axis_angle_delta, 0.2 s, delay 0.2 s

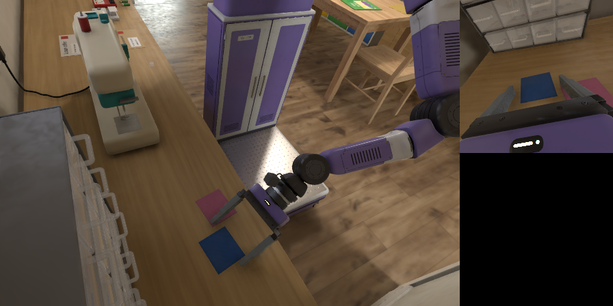R 576 -589 28, 13 -84 -53, -99 -15 0, 110. Camera 763 -759 625, -55 37 -75, 45 89 11

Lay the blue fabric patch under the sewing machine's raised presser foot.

position: 0.1 -0.3 -1.3; rotation: -0.22 -0.97 0.10 0.2
